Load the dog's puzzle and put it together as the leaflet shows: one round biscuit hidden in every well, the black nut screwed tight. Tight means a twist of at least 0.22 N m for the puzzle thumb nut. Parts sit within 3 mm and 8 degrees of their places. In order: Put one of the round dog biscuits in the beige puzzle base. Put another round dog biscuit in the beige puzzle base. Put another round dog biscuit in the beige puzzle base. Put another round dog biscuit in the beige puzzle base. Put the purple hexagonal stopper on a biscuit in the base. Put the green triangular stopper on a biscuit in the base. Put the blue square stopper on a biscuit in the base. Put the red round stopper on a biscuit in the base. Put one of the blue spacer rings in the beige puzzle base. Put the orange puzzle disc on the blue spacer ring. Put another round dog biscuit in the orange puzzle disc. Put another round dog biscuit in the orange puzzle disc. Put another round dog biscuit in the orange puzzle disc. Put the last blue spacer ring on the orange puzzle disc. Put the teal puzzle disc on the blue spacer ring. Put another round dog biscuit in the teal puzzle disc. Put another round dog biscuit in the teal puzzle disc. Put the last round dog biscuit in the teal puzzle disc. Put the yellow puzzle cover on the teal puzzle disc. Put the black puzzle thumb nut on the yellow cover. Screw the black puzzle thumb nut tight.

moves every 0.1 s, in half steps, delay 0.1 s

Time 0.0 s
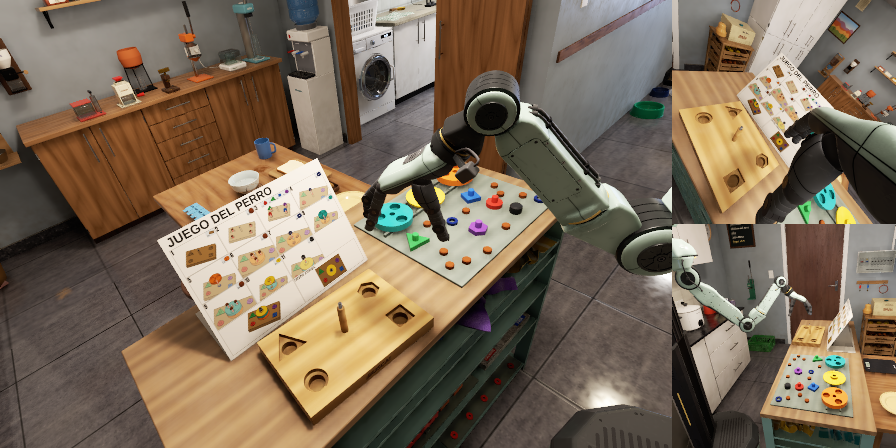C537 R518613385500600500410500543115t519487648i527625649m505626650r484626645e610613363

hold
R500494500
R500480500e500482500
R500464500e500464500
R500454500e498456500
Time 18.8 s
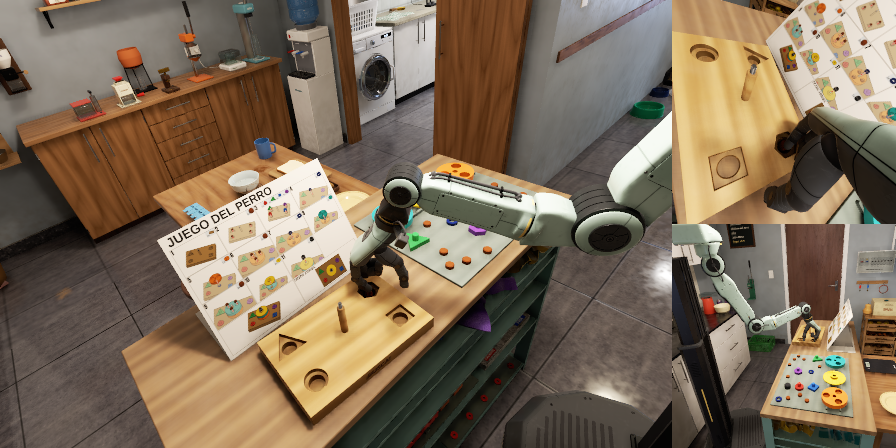C537 R507663399529595492408530524046t519511648i519600649m508552590r487548579e601613376

R500490500
R500476500
R500466500i500499500
R500468500
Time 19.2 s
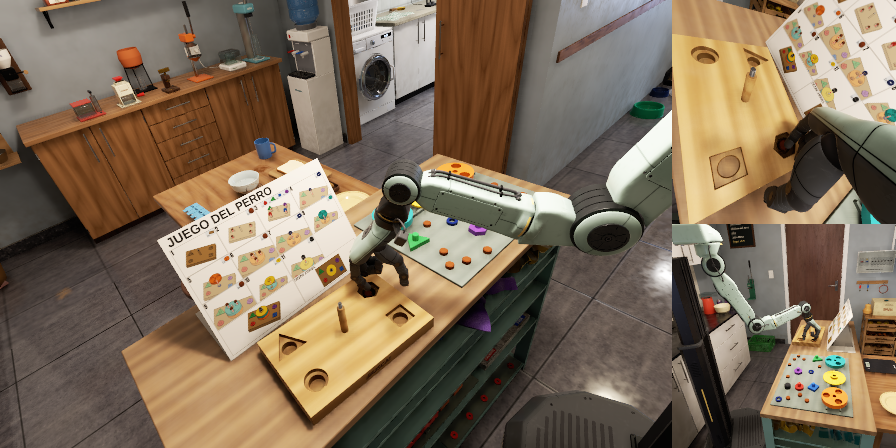C537 R507661399530595492408531524047t519511648i519602649m508552590r487548579e600613377

R500476500
R500488500
R500496500
hold
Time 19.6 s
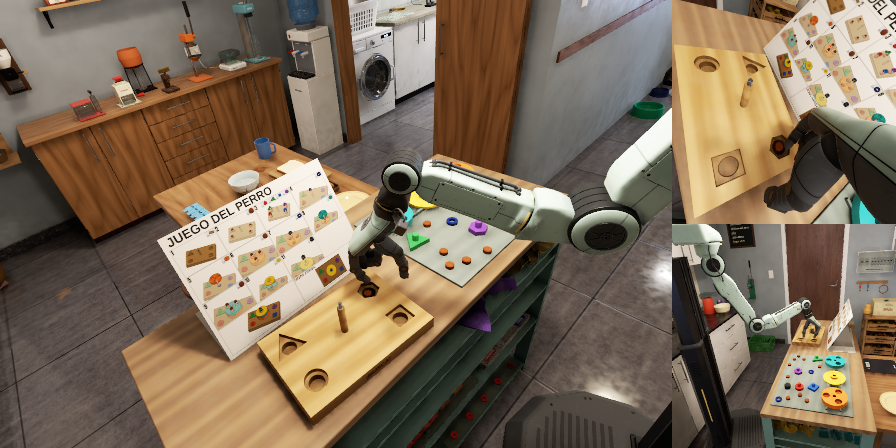C537 R507656399530595492408531524047t519511648i519601649m508552590r487548579e599612377

hold
R511502509500498502500
R525504519501498504500t500500499i500498497
R542506531499496508500t500504493i500494491
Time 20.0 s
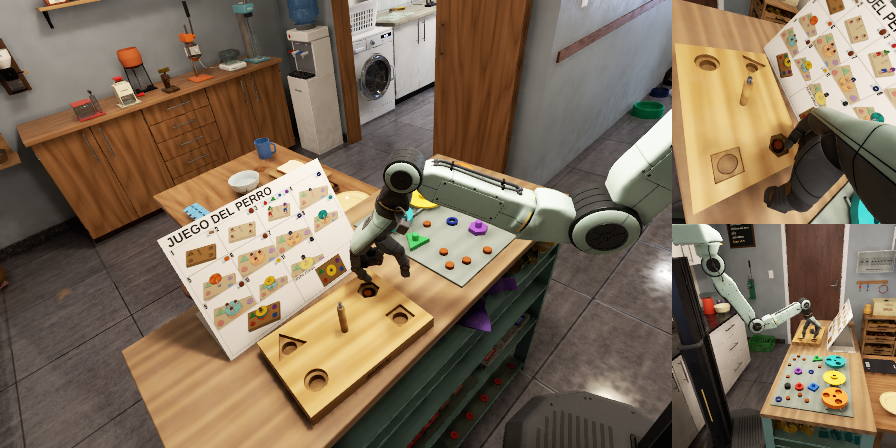C537 R508656400529595492408530523047t519511648i519601649m508552590r487548579e600613377

R556508543498494512500t501508486i501492487
R572512557498494516500t502510483i502492486
R583514566496494517500t502509488i502492491
R587516567496494517500t502509494i502491496
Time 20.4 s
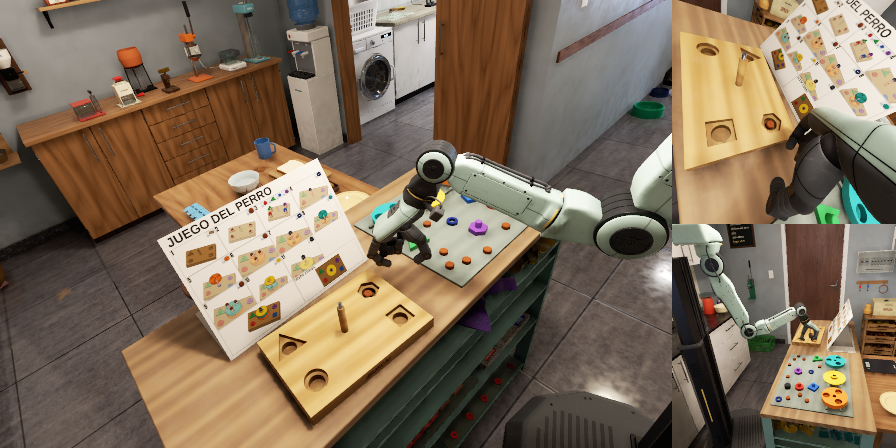C537 R522658411519598492404520519030t521522632i522590632m508552590r487548579e613617377

R585516568496494519500t501503498i501497499
R583516566496492519500t500504500i500497500
R581518564496492517500t499498502
R567518554498496512500t500502499i501491498m500500498r500500498
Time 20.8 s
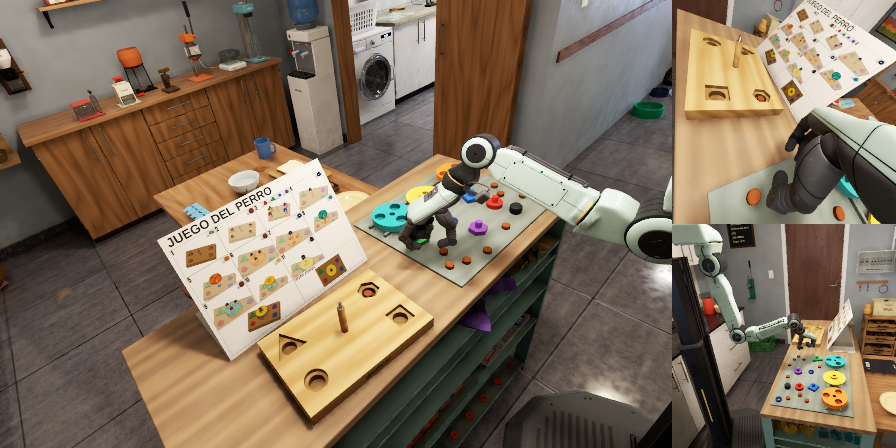C537 R540661425505599490401506513021t522528629i523584631m508552590r487548579e628621375

R551516540497496508500t500501499i500498500m500501500r500500501
R532514526499498504500t500502499i500499500r500500501
R516512514500500502500t500502500i499503501m500500501
R505508505
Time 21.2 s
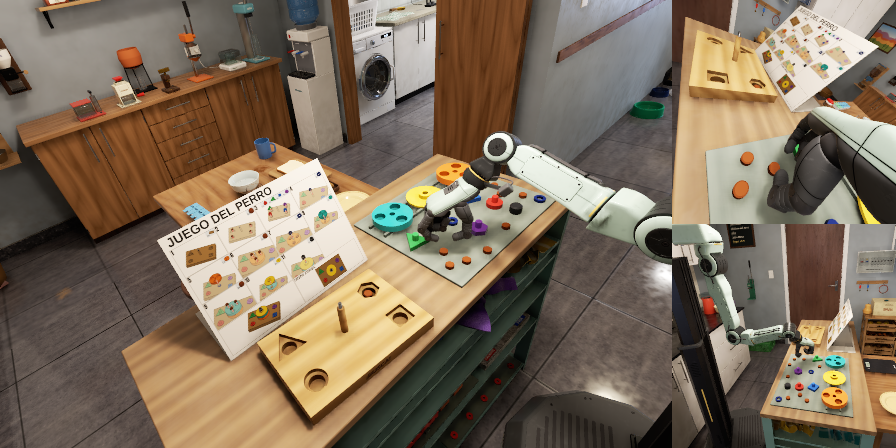C537 R549664433499599488401500511018t522529628i523580630m508553589r487548580e633622375

Ri500501500
R500500498
hold
R500502498t500501500i500498500
R494510497i500499500
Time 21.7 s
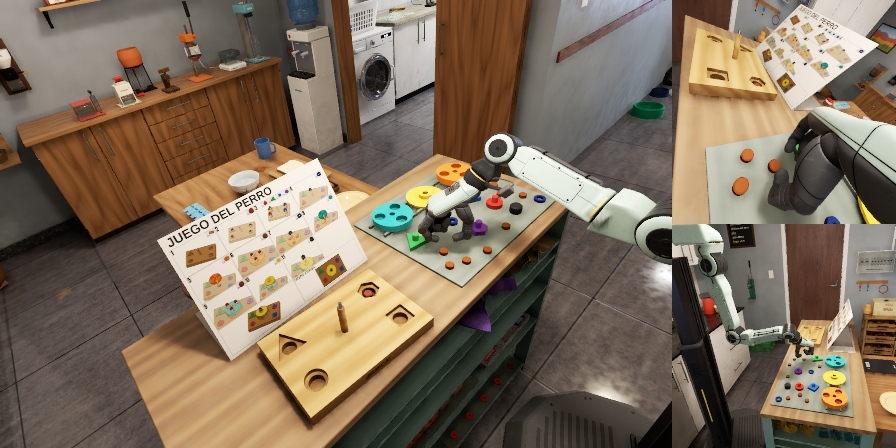C537 R550665433498599488401500511017t522531629i523581630m508552589r487548580e634622374

R487520494t500502499i500498499m500500498r500500498
R491528495t500503500i500498500m500500501r500500501
R498534498t500501500i500498500m500500499r500500499
R500528500i500499501m500500501r500500501
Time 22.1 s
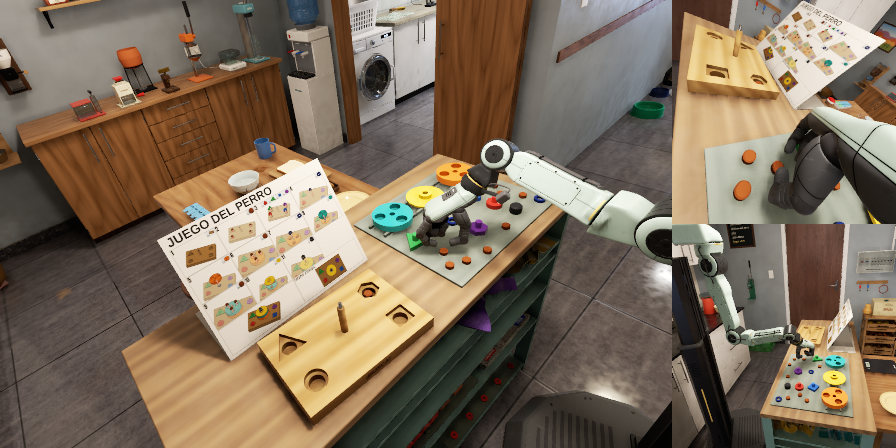C537 R548669432499599488401500511014t522533628i523579630m508552589r487548579e634622374

R500516500t500503500i500497500
R500508500t500504500i501495500
Rt500504500i501495500
Rt500503500i501495500
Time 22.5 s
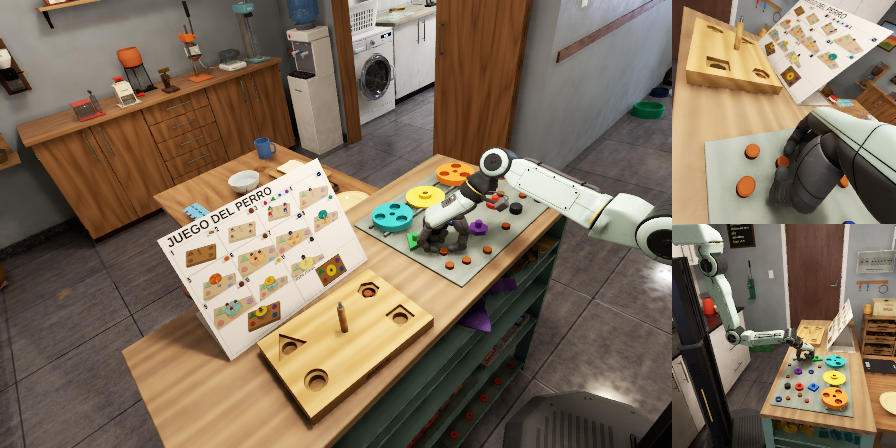C537 R548673432499599488401500511011t522535628i523577631m508552589r487548580e634622374

Ri500495500
Rt500499500i500498499m500500499r500500499
Rt500499499m500500497r500500497
Rt500503499i500497499m500500496r500500496
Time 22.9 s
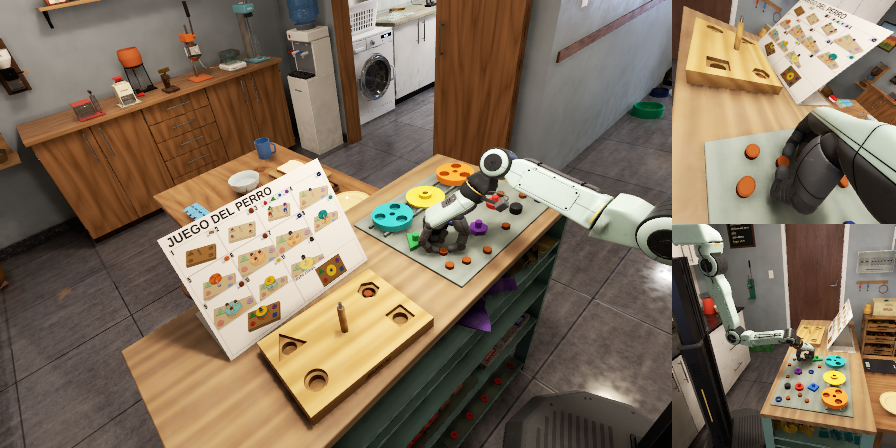C537 R548674432499599488401500511007t522536629i524572631m508552589r487548579e634622374

Rm500500496r500500496
Rm500500497r500501497
Rm500500497r500501498
R500500498t501502499
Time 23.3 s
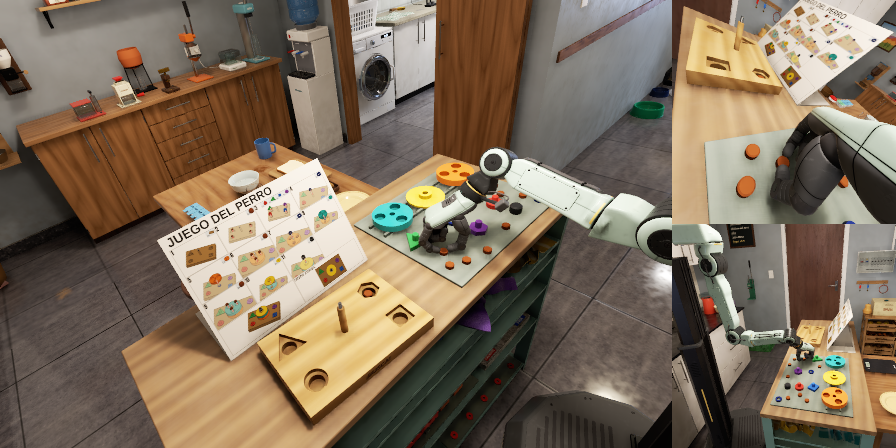C537 R548673432498599488401500511006t522537629i524572631m508552584r487549574e634622374

R498488496r500500499
R495476491
R483470474
R468472452
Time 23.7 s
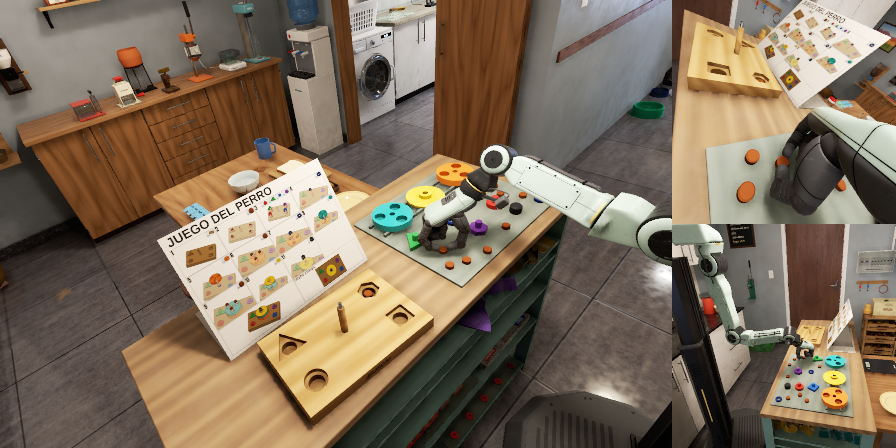C537 R547670431498599488401500511006t523537629i524572631m508552582r487549573e634622374

R453476431
R445482416
R440486411
R440488411
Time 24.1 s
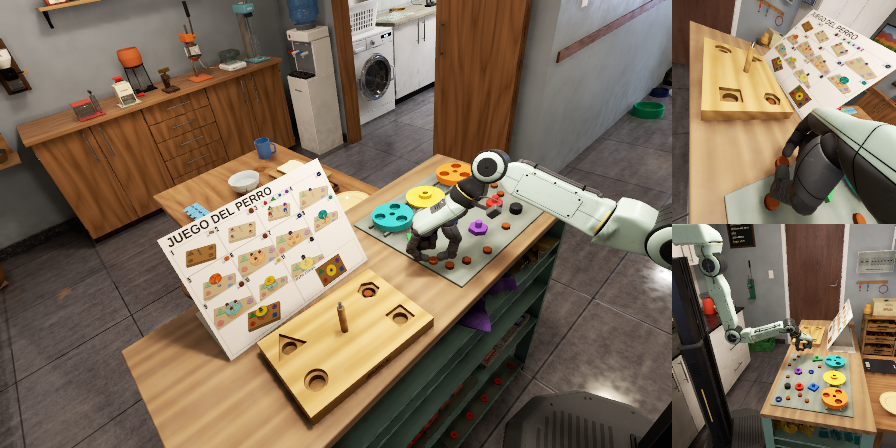C537 R537665415499599489401500511006t523537629i524572631m508552582r487549573e634622370

R442490411
R442490413498502502500
R443492415
R443492417
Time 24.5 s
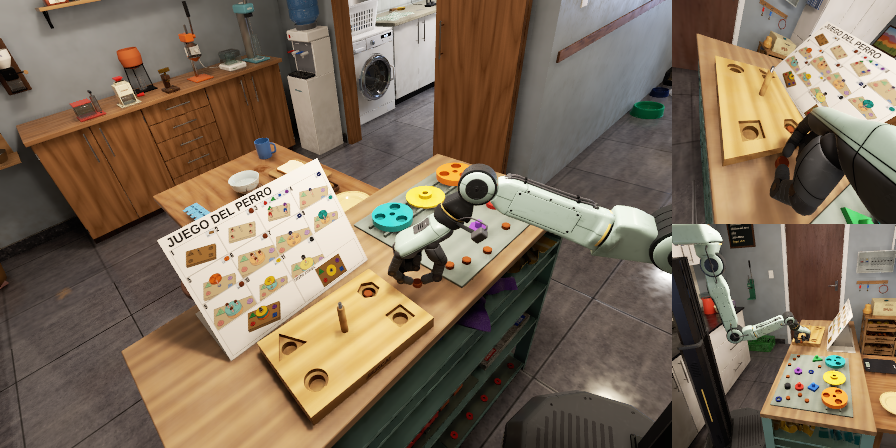C537 R524663395499599488401500512006t523537629i524572631m508552582r487549573e632622369

R453494429
R465500446
R478504467
R488506483
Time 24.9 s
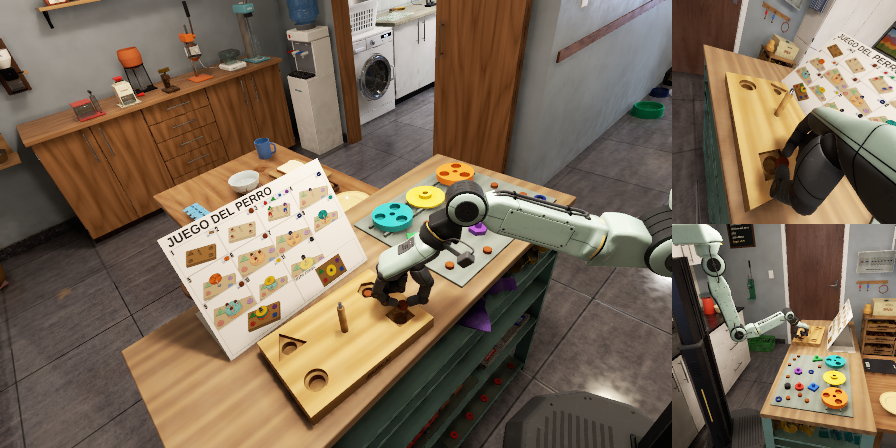C537 R514663381499599488401500512006t523537629i524572631m508552582r487549573e628621368

R495504493
hold
R500500500
hold
hold
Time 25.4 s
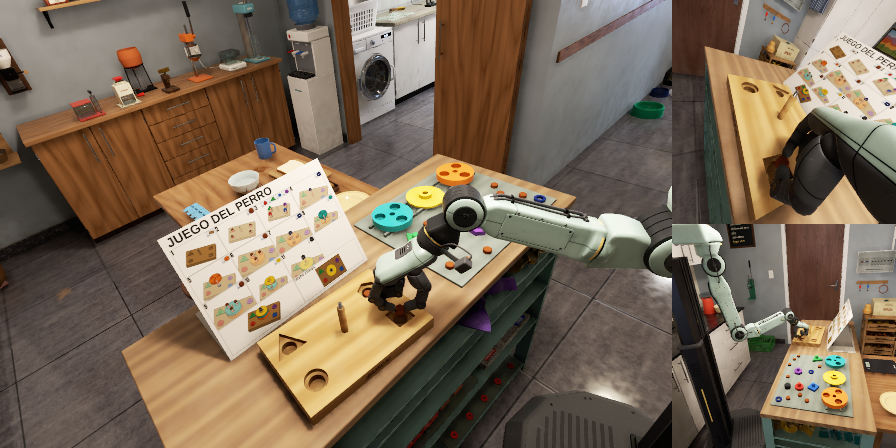C537 R513663380498599488401500512006t523537629i524572631m508552582r487549573e627621368

R500506502
R501514504
R500520502
R500522500
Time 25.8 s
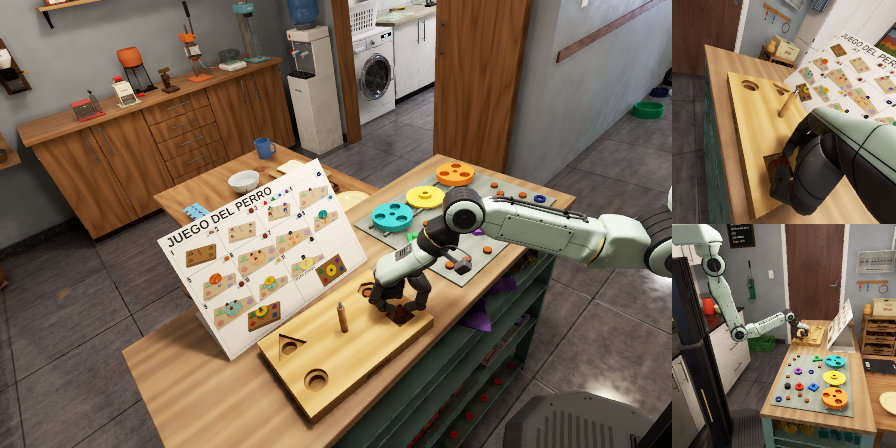C537 R513665380498599488401500512006t523537629i524572631m508552582r487549573e627621368

R500518500
R500510500
R500504500
Rt499502500
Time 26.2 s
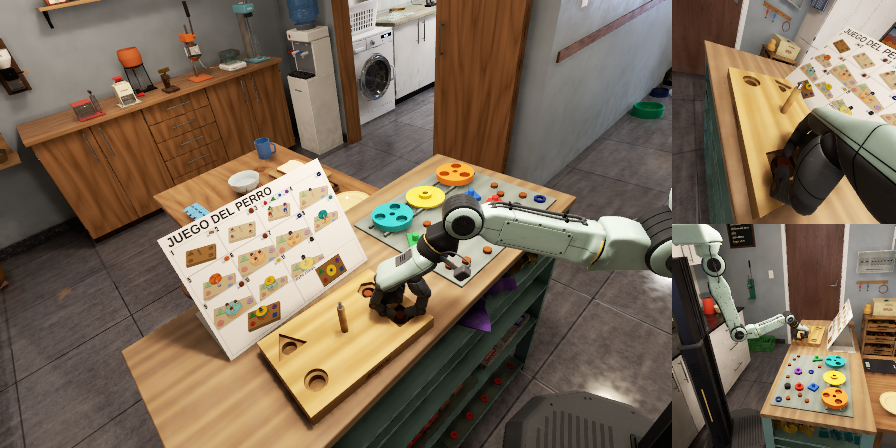C537 R513669380498599488401500512006t523537629i524572631m508552582r487549573e628621368

Rt500501500i500499500
Rt500499500i500501500
hold
Ri500502500
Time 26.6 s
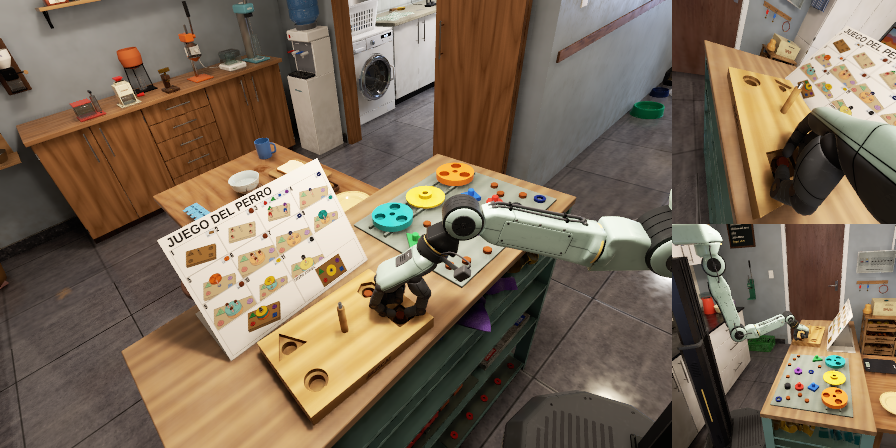C537 R513669380498599488401500512006t522537629i524572631m508552582r487549573e628621368

Rt500496500i499506500m500500503r500499503
Rt500495500i499507499m500500505r500499505
Rt500497500m500500505
Rt500501500m500500504r500500503
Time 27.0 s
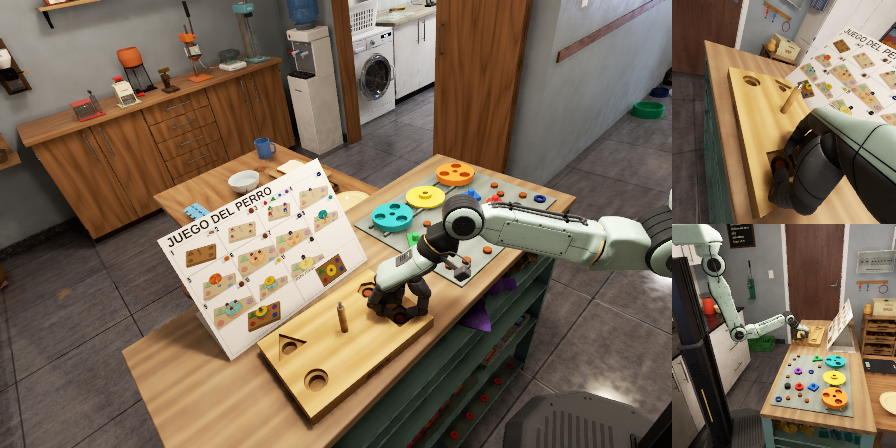C537 R513669380498599488401500512014t522532629i523578631m508552586r487548577e628621368

Rt500501500r500500502
hold
hold
R504490503
R511480511t500498500i500502500
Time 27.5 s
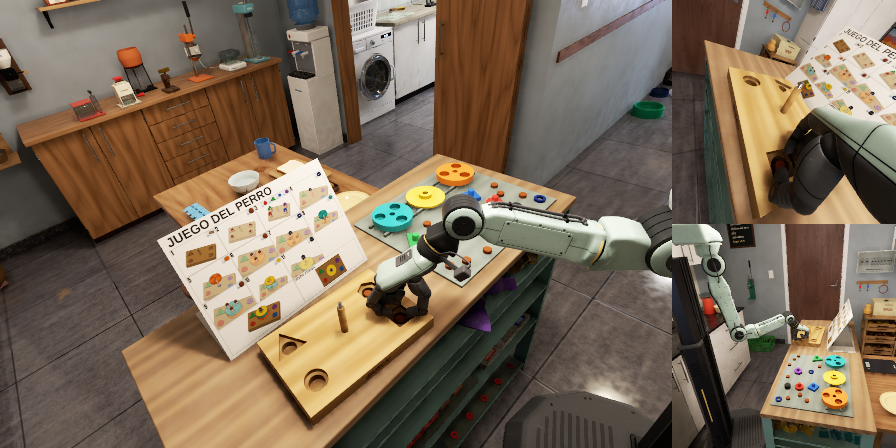C537 R513669380498599488401500512014t522533629i523580630m508552589r487548579e628621368

R529478524
R547480536t500499500i500501500
R563488548
R572494557500498498500
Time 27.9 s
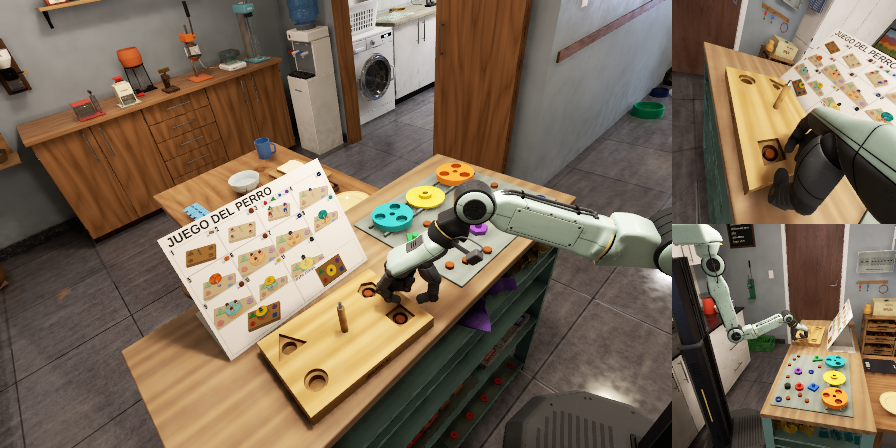C537 R521664386498599488401499512016t522531629i523581630m508552589r487548579e632622367

R579498563
R579500563
R579500563500498498500
R579500563
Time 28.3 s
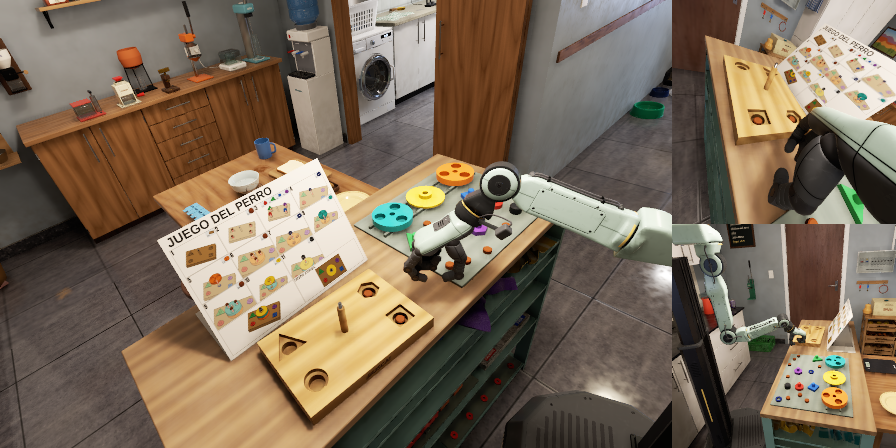C537 R538663400498599487401499511016t522531629i523581630m508552589r487548579e641622365

R579502563502498498500
R579502563
R579502563500498498500
R577502563
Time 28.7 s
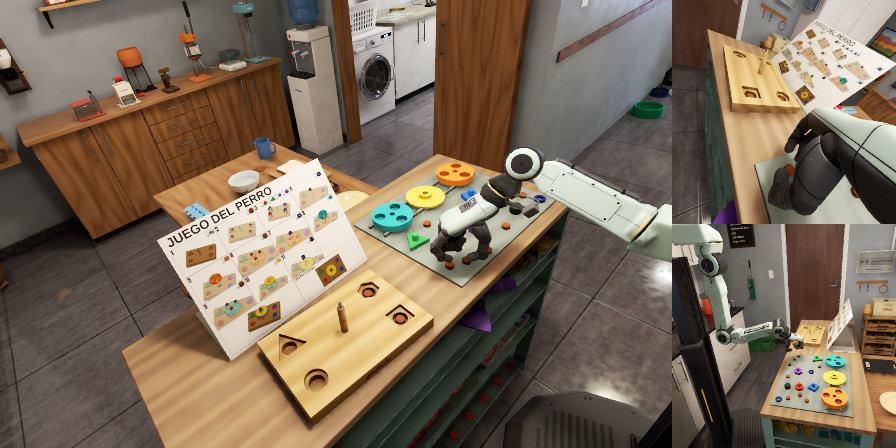C537 R555663413498599488400499509016t522531629i523581630m508552589r487548579e645622361

R577502563
R572502559502498498500
R561504549
R547506538
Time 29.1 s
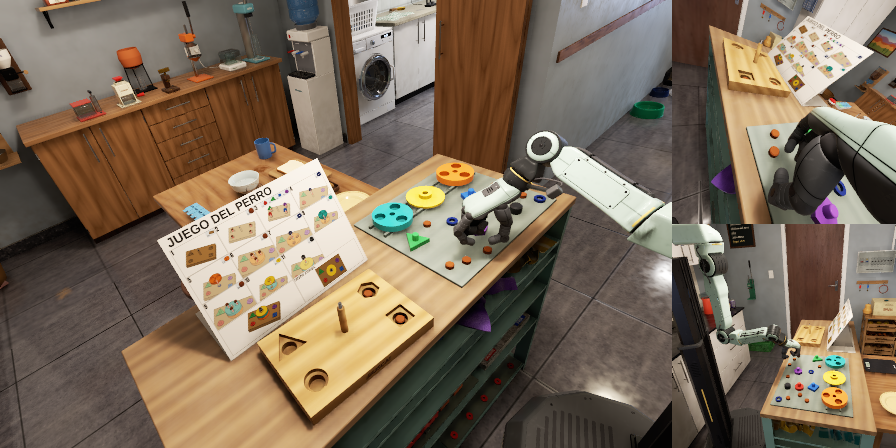C537 R570663425498599488400499509016t522531629i523581630m508552589r487548579e644622361

R531510524
R516510514
hold
hold
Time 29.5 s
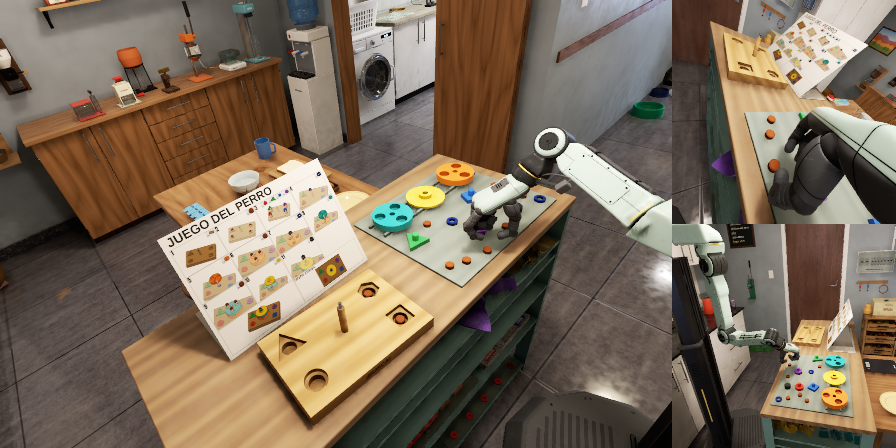C537 R578665431498599488400499508016t522531629i523581630m508552589r487548579e643622362

R500500500
hold
R498502500t500502500i500498500
R491510495t500501500i500499500
R487520492t500502499i500498499m500500498r500500498
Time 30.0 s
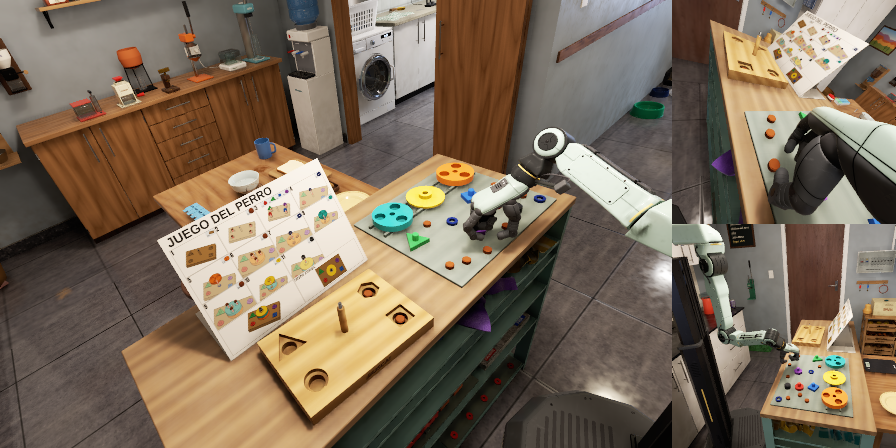C537 R577666431499599488400500508015t522532629i523580630m508552589r487548579e643622362

R489530495t500501500i500500501m500500501r500500501
R496534499t500501500i500498500m500500499r500500499
R500526500500500500500i500499500m500500501r500500501
R502516500t500503500i501496500
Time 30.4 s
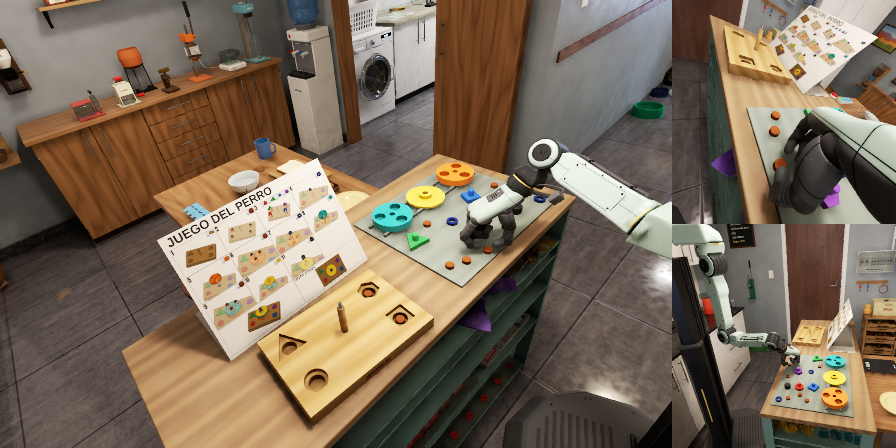C537 R575672430499599488400500508013t522534628i523579631m508552589r487548579e643622362

R500508500t500504500i501495500
hold
Rt500503500i500495500
Ri500495500
Rt500498499i500499499
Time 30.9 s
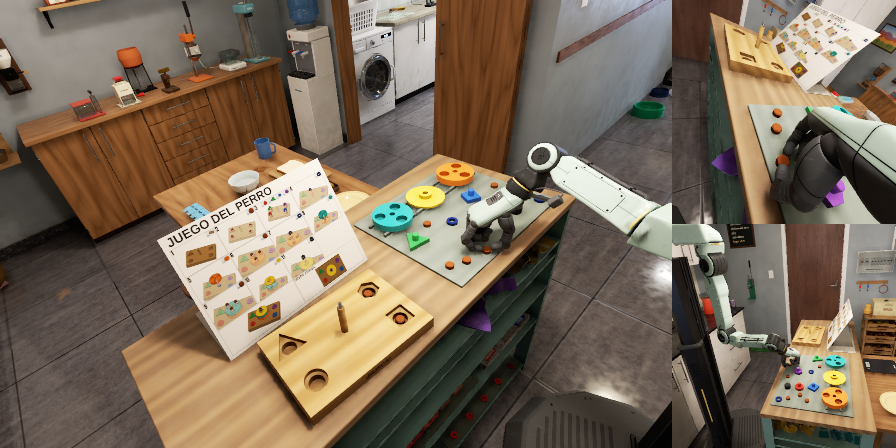C537 R575674430499599488400500508006t522537629i524573631m508552589r487548580e643622362

Rt500499499m500500497r500500497
Rt500502499i500498499m500500496r500500496
Rm500500496
Rm500500497r500501497
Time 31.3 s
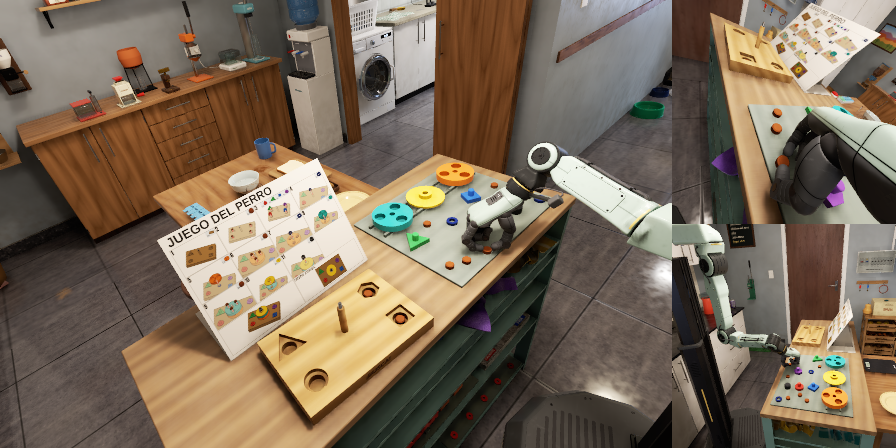C537 R575674430499599488400500508007t522537628i524573630m508552587r487548577e643622362

Rm500500497
R500498500r500501498
R498486496
R489472491i500497499
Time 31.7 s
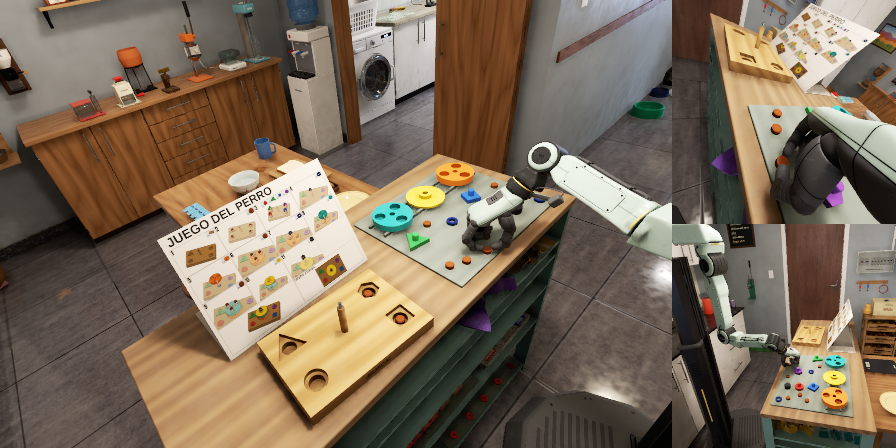C537 R575673430499599488400500508006t522537628i524572630m508552583r487550574e643622362

R469464476500498500500
R446462458500496500500
R426466441500496500500
R412470431500496500500
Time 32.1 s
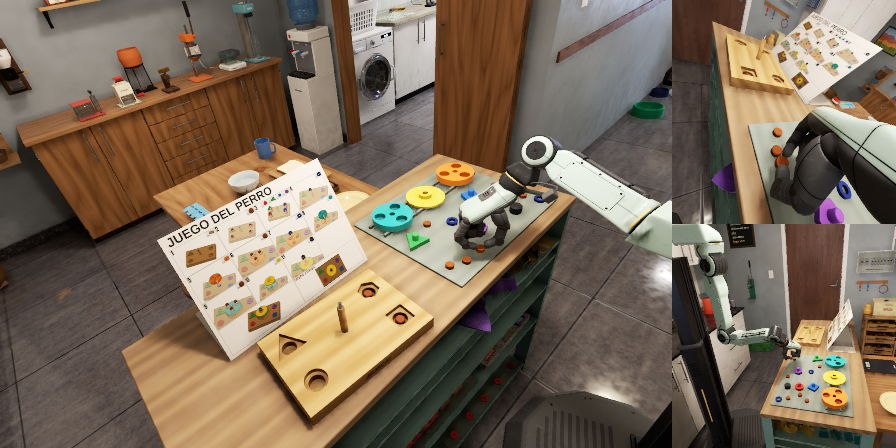C537 R567665423500599488400501506006t522537629i524572630m508552582r487550573e643622361

R406472427498496502500
R406472425498496502500
R404474426498494502500
R402474424498494502500
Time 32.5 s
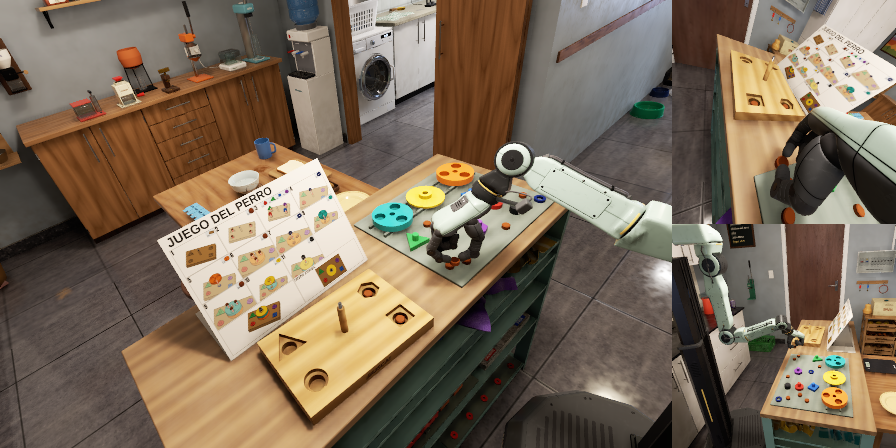C537 R546659407501599488400501503006t522537629i524572630m508552582r487550573e642622364

R399472422498496502500
R401472422499496504500
R401474422499494504500
R401474422500494502500
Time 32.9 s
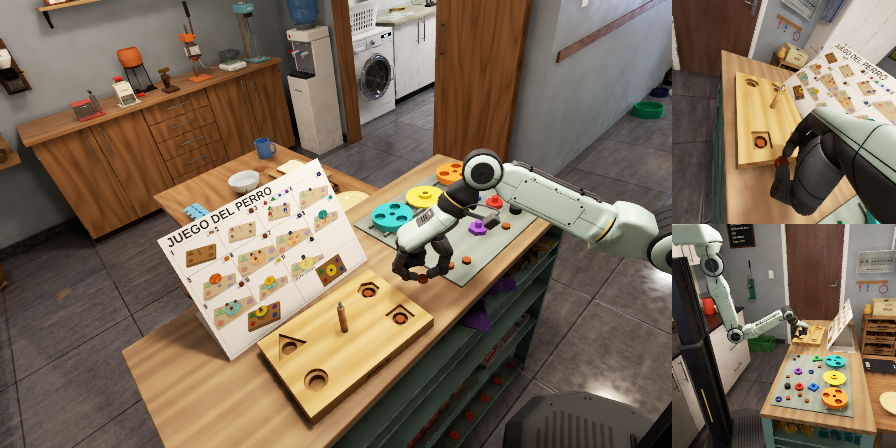C537 R527654392501599488400501500006t522537629i524572630m508552582r487550573e632622369

R399474422500496502500
R397476422498496502500
R399480422498496502500
R399486420498494502500
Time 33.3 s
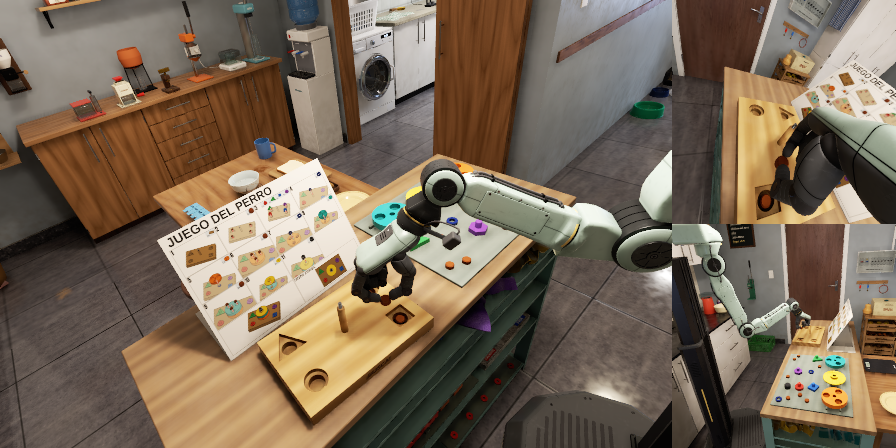C537 R505649375501599488400501496006t522537629i524572630m508552582r487550573e615619370

R399494420
R399504422500496502500
R406520429500496502500
R417538436498496502500
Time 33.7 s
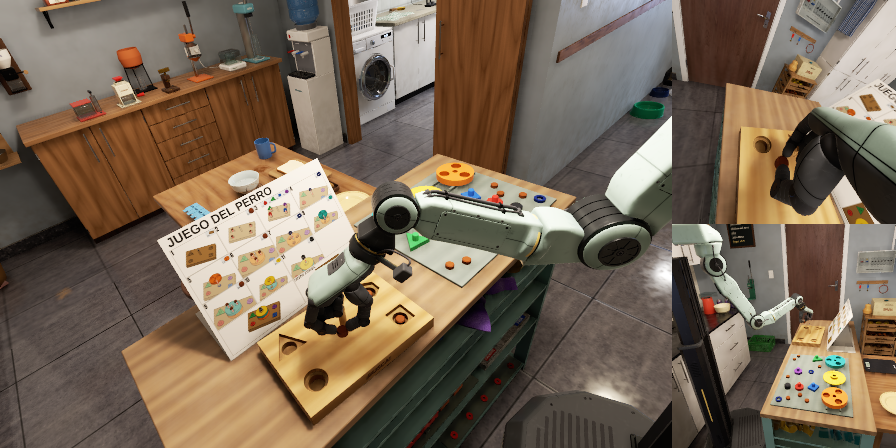C537 R484648358502599488400501492006t522537629i524572630m508552582r487550573e595611367

R437552452499496504500
R460558471
R480552488
R494536497
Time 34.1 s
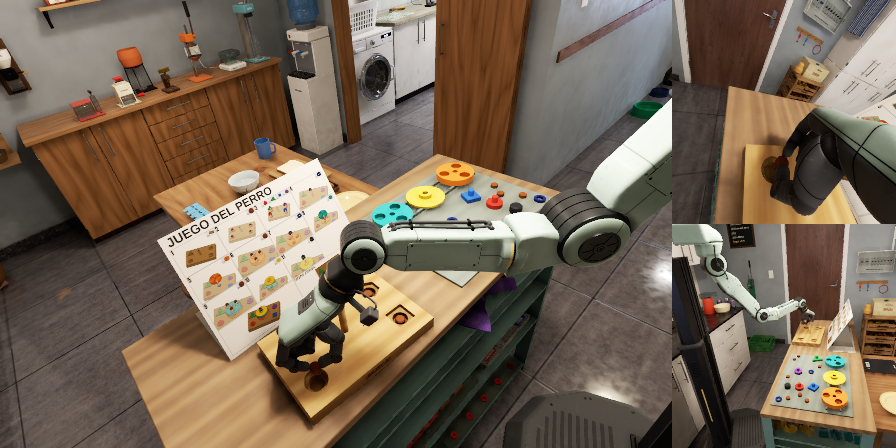C537 R469660346502599488401501489006t522537629i524572630m508552582r487550573e584604363

R498518500
R500508502
hold
hold
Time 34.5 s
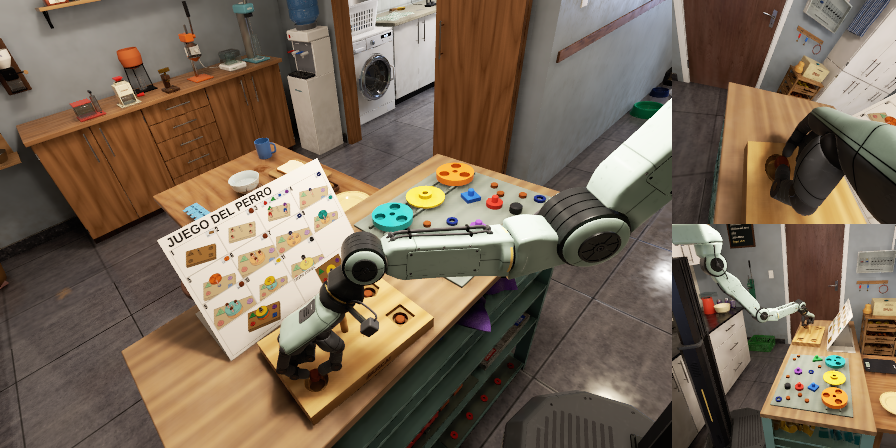C537 R469664346501599488401500489006t522537629i524572630m508552582r487550573e583604363

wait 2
R498506500
R498512502
R498518502
R500520500
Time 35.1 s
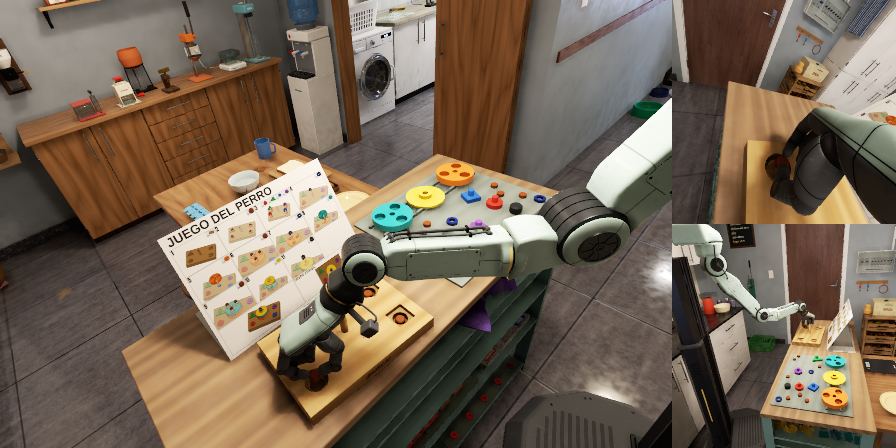C537 R468665346501599488401500489006t522537629i524572630m508552582r487550573e583604363

R500516500
R500510500
R500504500
Ri500498499
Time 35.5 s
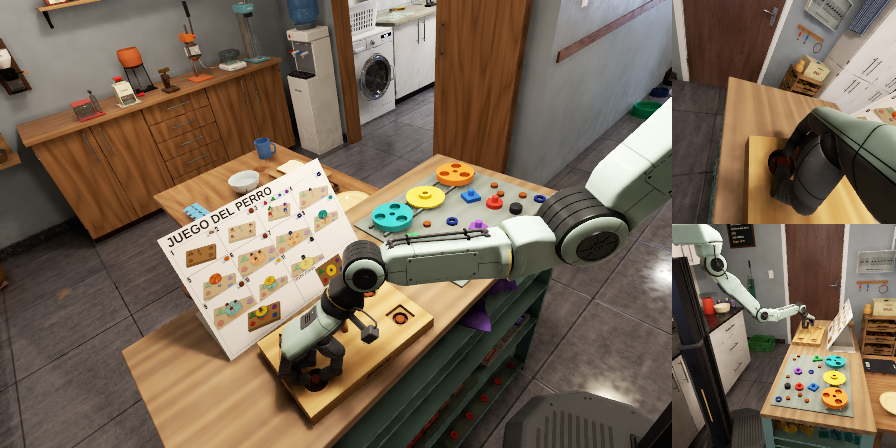C537 R468668347501599488401500489006t522537629i524572630m508552582r487550573e583604363

Rt500501500i500499500
Rt500499500i500501500
hold
Rt500498500i500502500
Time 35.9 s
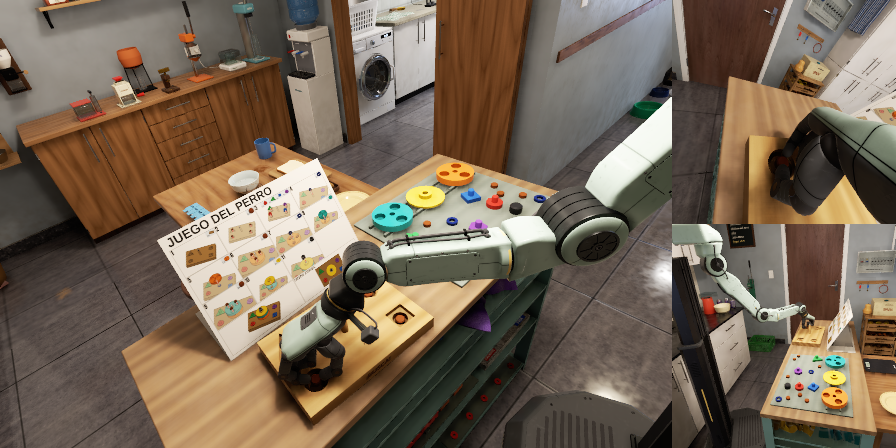C537 R468669347501599488401500490006t522537629i524572631m508552582r487550573e583604363

Rt500496500i499506500m500500503r500499503
Rt500496500i499507500m500500505r500499505
Rt500498500m500500505
Rm500500504r500500503
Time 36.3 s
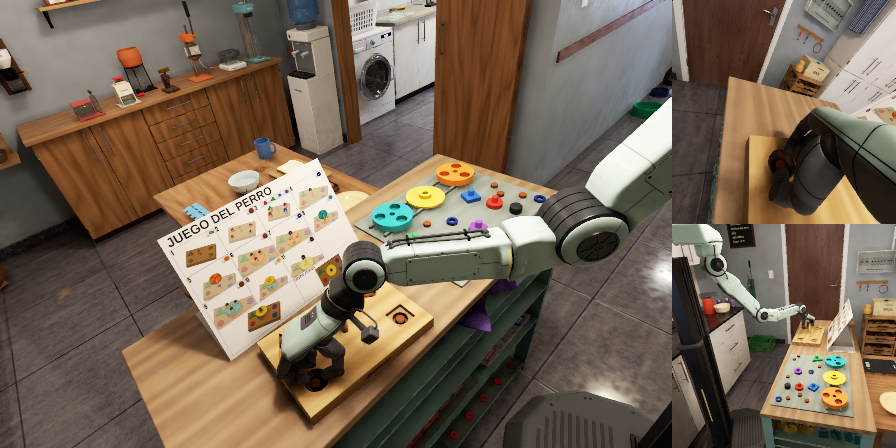C537 R468669347501599488401500490013t522533628i523578631m508552585r487549576e583604363

Rt500501500
hold
hold
R502486500502500498500t500496500i499504500
R504472501503500494500t500493500i499507500
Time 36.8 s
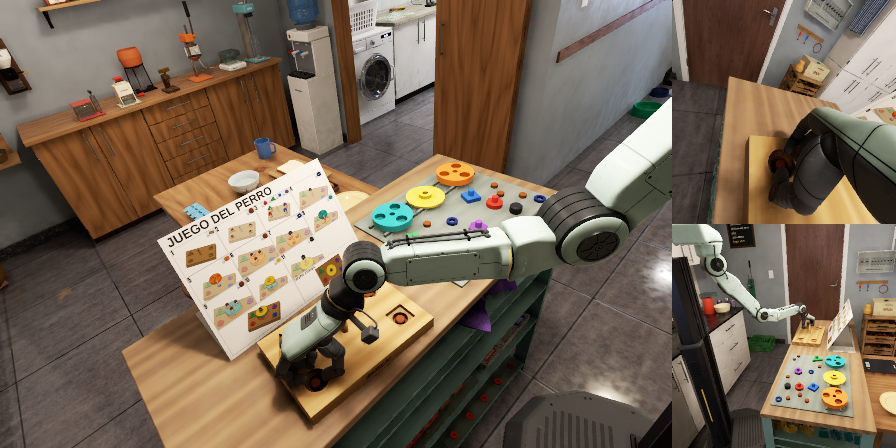C537 R468669347501599488401500490014t522533629i523580631m508552589r487549579e583604363

R508468501505500489500t500491502i499509500
R512472500506498487500t498490507i498510506
R514476500508498485500t497489512i497510512
R514480502510498481500t497489514i498510515
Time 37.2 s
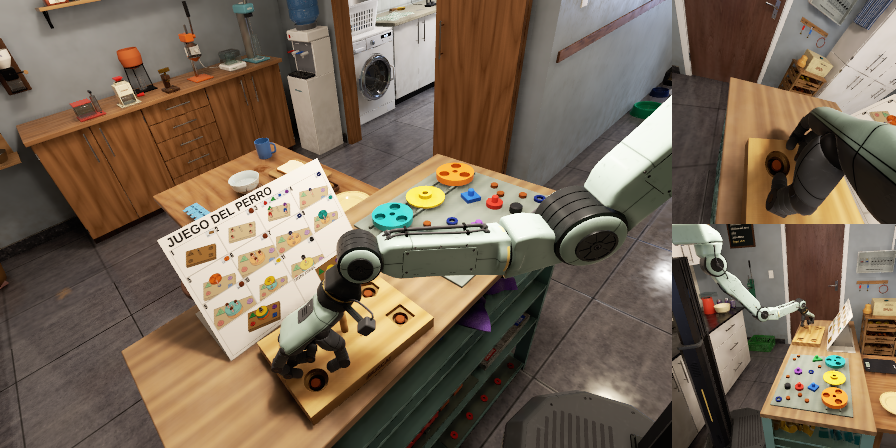C537 R470663347508599491401507489029t522523632i521590633m508552589r487549579e581603362

R514482502511498478500t500494511i500503510
R516484502512498480500i500502505
R514488502510500483500t501499502i500501502
R512490500508500485500
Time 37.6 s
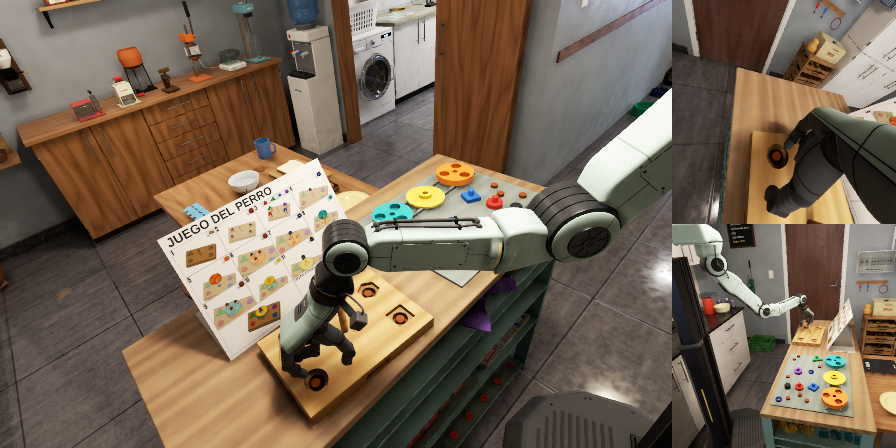C537 R474659348522598499403521489044t520512647i520599648m508552589r487549579e577599361

R508492501504498487500
R506498501503498492500t499499501
R504508501
R500514500
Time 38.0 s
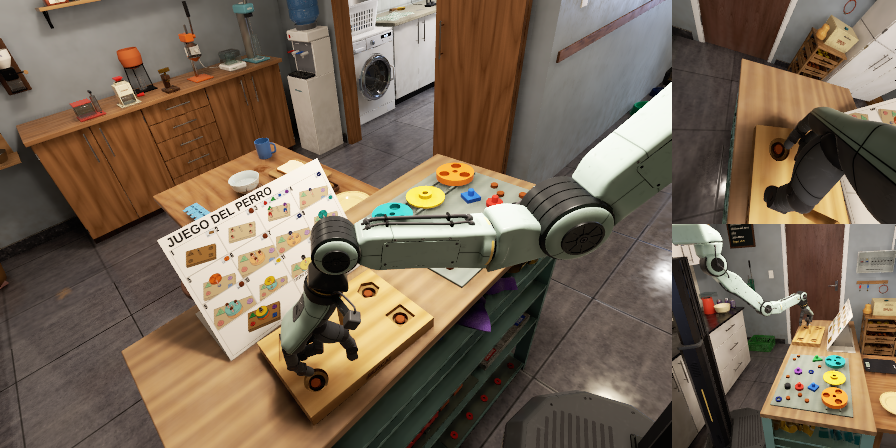C537 R477657348531595503405531490046t520512648i519601649m508552589r487549579e573596360

R500522500
R500528500
R500524500
R500514502
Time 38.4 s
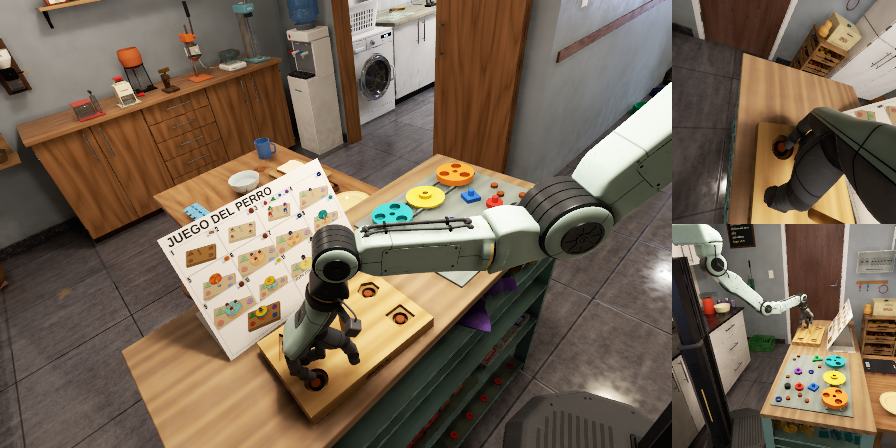C537 R477661348531595503406531490046t519511648i519601649m508552589r487549579e573596360

hold
R502504500
R504504499
R504504499i500502500
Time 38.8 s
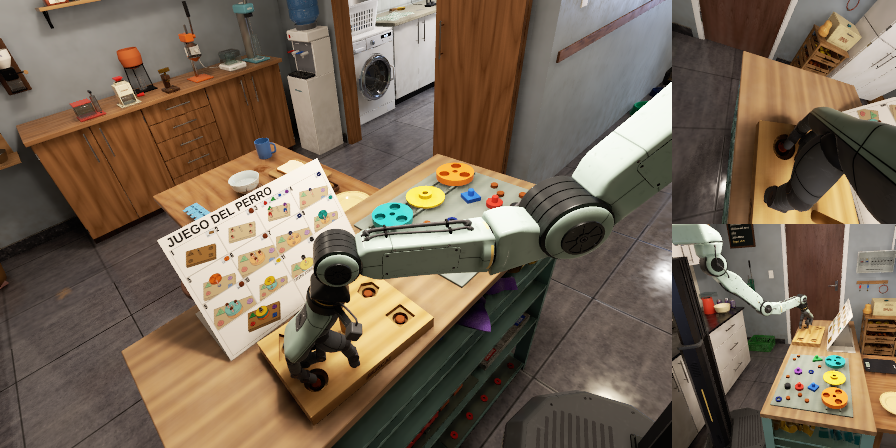C537 R477663348530595503405530490046t519511648i520600649m508552589r487549579e573596360

R506504497
R508504497
hold
hold
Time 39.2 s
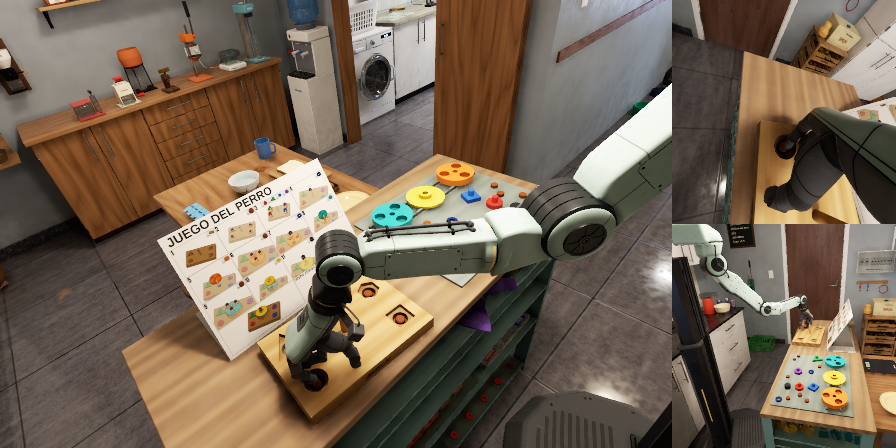C537 R477663348530595503405530490046t519511648i519601649m508552589r487549579e574597360

R502498500
R502490500
R500476500
R500466500i500499500
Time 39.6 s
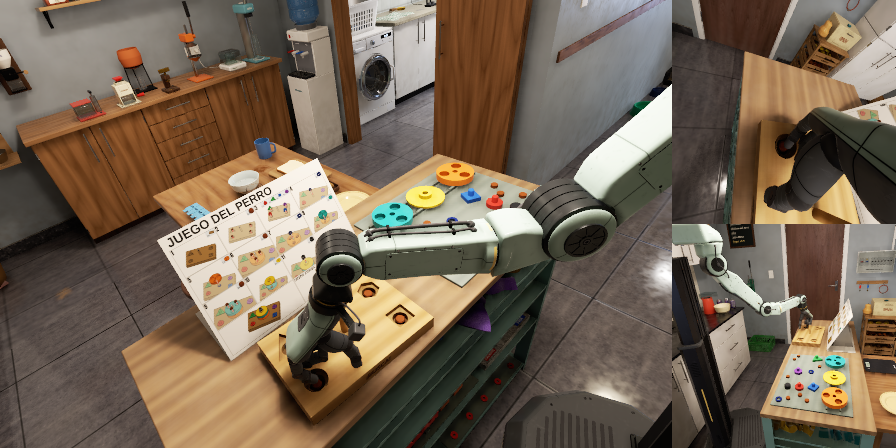C537 R478662347530595503405531490046t519511648i520602649m508552589r487549579e574597359

R500468500
R502476500
R500488500
hold
